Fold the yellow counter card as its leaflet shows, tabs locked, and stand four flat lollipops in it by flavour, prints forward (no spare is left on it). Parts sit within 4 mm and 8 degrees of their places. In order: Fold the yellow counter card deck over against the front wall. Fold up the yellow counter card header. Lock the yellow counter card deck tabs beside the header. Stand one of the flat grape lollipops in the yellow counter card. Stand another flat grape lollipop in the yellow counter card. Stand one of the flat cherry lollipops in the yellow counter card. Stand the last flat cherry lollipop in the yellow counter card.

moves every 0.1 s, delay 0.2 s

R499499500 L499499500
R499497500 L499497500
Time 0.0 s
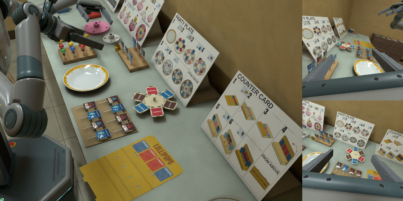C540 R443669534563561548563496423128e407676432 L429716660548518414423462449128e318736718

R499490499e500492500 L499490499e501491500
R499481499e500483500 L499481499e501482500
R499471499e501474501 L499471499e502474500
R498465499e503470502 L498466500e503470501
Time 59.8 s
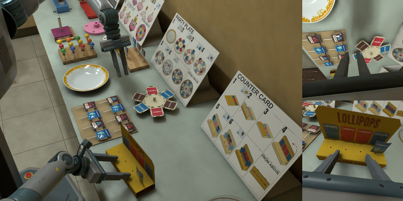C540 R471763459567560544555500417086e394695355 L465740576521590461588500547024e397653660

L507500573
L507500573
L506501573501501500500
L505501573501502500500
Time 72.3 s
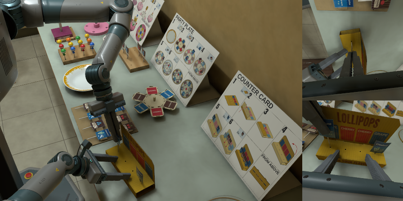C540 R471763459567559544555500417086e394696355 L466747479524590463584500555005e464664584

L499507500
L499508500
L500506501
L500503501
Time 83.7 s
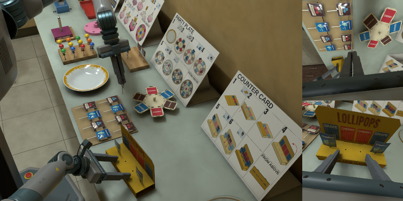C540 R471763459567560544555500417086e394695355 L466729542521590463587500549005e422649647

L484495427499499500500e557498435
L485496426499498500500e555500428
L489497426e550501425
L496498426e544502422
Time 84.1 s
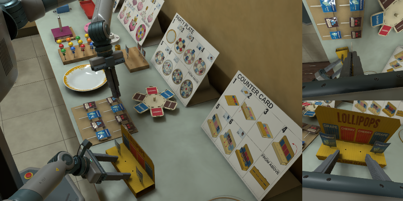C540 R471763459567560544555500417086e394696355 L462727518522590463586499551005e442648628

L503499426499499500500e538502423
L512500428499498500500e531501427
L520500430
L528502433
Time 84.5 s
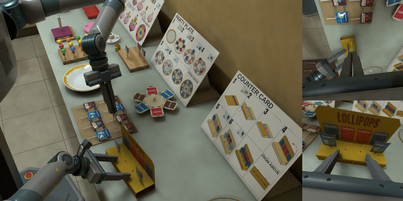C540 R471763459567560544555500417086e394696355 L462727494523590463585500552005e458648604

L533503435499498499500
L536503436
L536505439
L530514450499499499500e505513453
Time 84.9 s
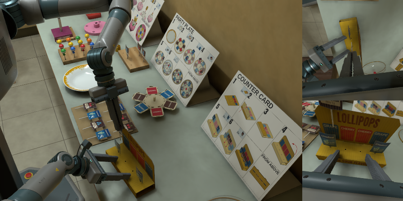C540 R471763459567559544555500417086e394695355 L471728472523590464584500554005e465649581

L522525464e503517464
L513536481
L507542493
L503537500
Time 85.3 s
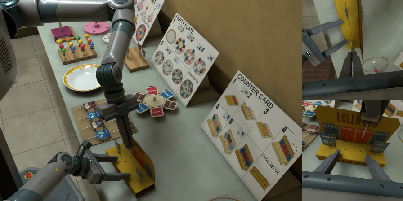C540 R471763459567559544555500417086e394695355 L480733456524590464584500555005e468652565

L501530501
L500518501
hold
hold
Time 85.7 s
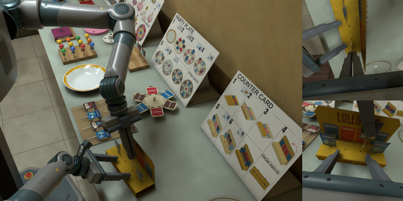C540 R471763459567559544555500417086e394696355 L482745455524590463584500555005e468661562

hold
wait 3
L499499502
L499500503
hold
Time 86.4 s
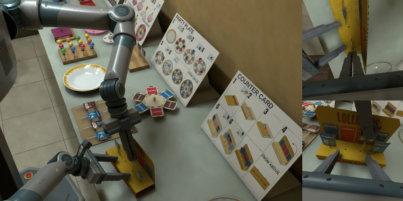C540 R471763459567559544555500417086e394696355 L482746455524590463584500555005e468663562

hold
hold
L499499501
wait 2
L498499502499500499500
L497500502498500498500
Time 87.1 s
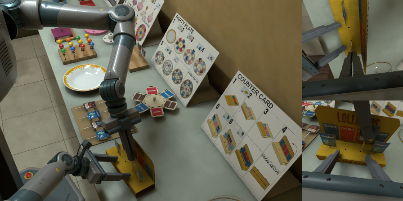C540 R471763459567559544555500417086e394696355 L482747455524590463584500555005e468663562

L497501502
L498502502498500499500
hold
hold
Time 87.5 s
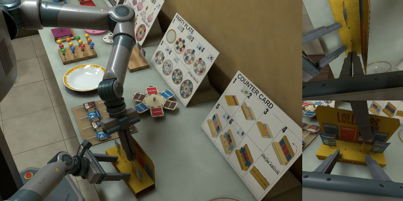C540 R471763459567559544555500417086e394696355 L481747456526589462584499555005e467663563

hold
L499500501
L499501501
L499503501
L500505501
L500507501
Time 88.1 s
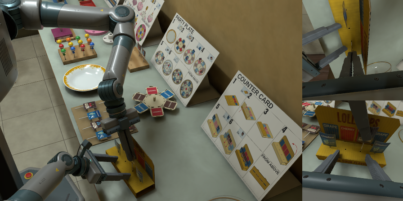C540 R471763459567559544555500417086e394696355 L481747456526588461583500555005e467664564

L500508501
L499506501
hold
hold
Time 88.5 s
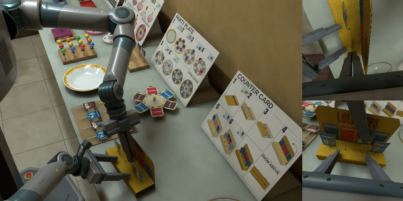C540 R471763459567559544555500417086e394696355 L481750456526588461583500555005e467666564

hold
L499506501
L499512501
L499518501e499509496
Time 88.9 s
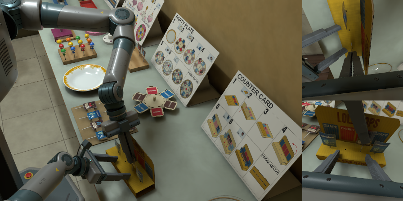C540 R471763459567559544555500417086e394696355 L481751456526588461583500555005e467667564

L500519501e498511496
L500515501
L499509500
hold
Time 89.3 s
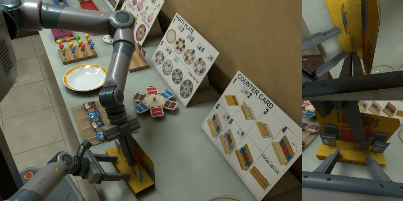C540 R471763459567560544555500417086e394696355 L481756456526588461583500555005e467669563

L499501501500500500513
hold
hold
hold
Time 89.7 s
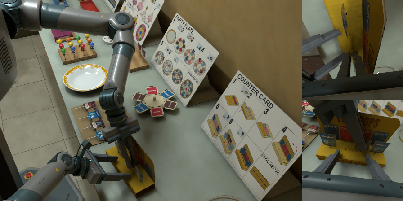C540 R471763459567559544555500417086e394695355 L481758456526588461583500555018e466671563

hold
hold
L496487506
L493475511
L489458518
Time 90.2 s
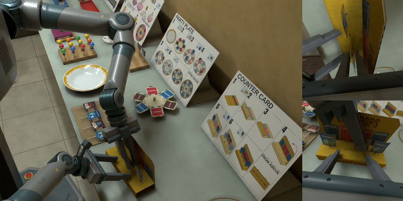C540 R471763459567559544555500417086e394695355 L481758456526589461583500555018e466671563

L485449525e502466524
L479452534e500466532
L474461542e497472539
L468477551501501501500e494483547
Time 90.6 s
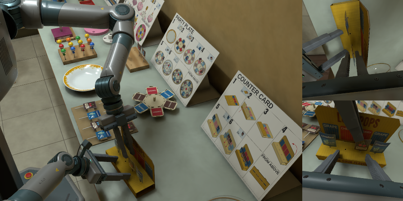C540 R471763459567559545555500417086e394695355 L477745462526588461583500555018e467664568

L466490558501502501503e490494552
L466500564e486500558
L471503567501502501500e482501563
L478504570501502501500e477497569
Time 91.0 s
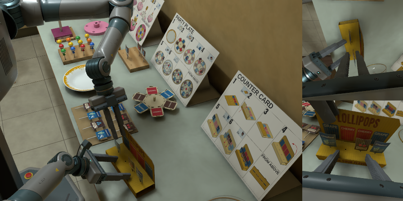C540 R471763459567559545555500417086e394695355 L467738477526589461584500554021e465657582

L486504572e470498574
L495502573501502501500e464494575
L502501573e459489574
L506502573501502500500
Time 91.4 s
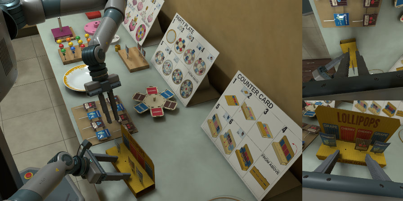C540 R471763459567560544555500417086e394696355 L461739499524589461585500553021e458657604

L508501572500502500503
L509501572501502500500
L509500572
L509500572501502501500e441492552
